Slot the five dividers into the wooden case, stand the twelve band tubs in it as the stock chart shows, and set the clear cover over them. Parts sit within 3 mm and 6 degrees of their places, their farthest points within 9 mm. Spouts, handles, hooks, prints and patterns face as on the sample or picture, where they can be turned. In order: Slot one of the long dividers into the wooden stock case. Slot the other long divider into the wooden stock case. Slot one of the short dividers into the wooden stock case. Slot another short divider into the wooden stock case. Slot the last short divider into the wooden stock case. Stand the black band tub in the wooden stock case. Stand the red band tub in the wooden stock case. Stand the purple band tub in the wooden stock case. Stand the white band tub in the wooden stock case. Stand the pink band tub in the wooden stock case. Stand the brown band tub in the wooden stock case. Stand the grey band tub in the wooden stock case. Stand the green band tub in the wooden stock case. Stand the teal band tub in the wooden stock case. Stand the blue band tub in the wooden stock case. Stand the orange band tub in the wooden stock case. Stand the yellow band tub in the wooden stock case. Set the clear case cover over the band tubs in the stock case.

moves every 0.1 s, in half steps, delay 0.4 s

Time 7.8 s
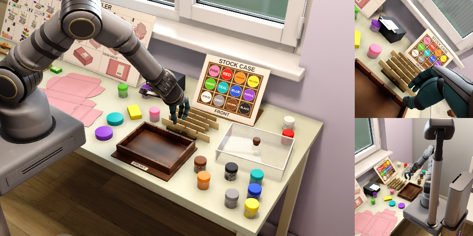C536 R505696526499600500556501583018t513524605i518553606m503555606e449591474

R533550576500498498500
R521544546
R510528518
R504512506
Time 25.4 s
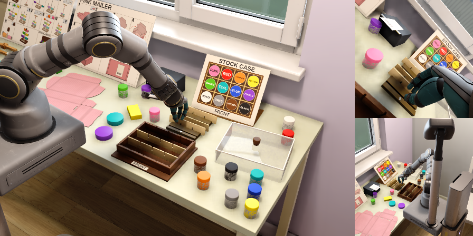C536 R506707542500600503555498584010t512528605i518550605m504551605e458602481

R520536526
R508524506
hold
hold
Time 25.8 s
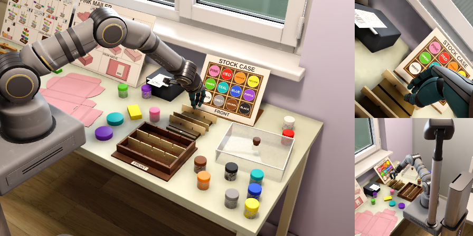C536 R521708563499600501554499584010t512528605i518550605m504551605e455614509

hold
hold
hold
hold
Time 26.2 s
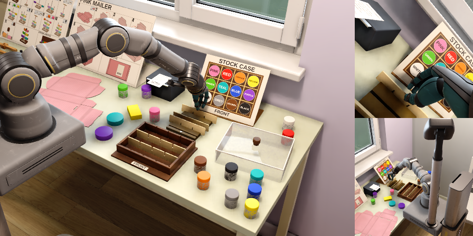C536 R524713567500600501554500584010t512528605i518550605m504551605e456621512

R502500496
hold
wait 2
R500508502498500500500
R500516502
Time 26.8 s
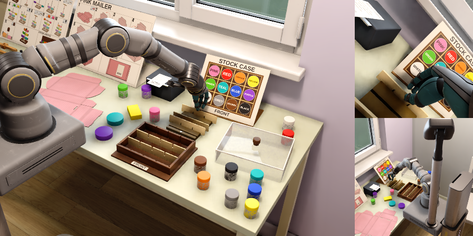C536 R524713566500600500554500584010t512528605i518550605m504551605e456621512

R498522502
R500520500
R500516500
hold
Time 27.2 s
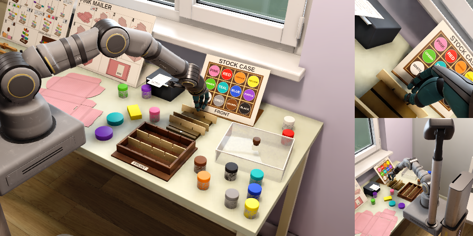C536 R524714566500600500554500584010t512528605i518550605m504551605e456621512

R500504500
hold
hold
hold
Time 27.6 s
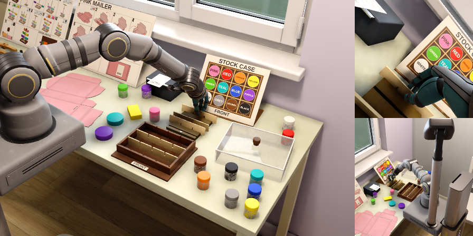C536 R524717566500600500554500584010t512528605i518550605m504551605e456625512

hold
hold
R500498500
R500498502
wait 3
Rt500506500i499495500m500495500
hold
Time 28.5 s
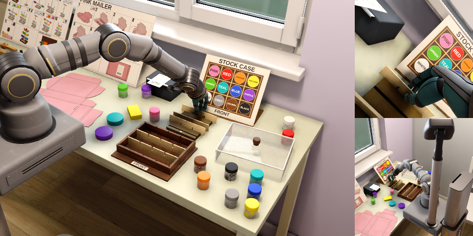C536 R524718566500600500554500584010t512528605i518550605m504551605e456625512

Rt500506500i500494500m500495500
Rt500501500i500494500m500494500
R498486498500502500500t501505498i500498499m500499499
R498462496500504500500t501510496i499496497m500499498
R492434480500516500500t501514495i499495497m500499498
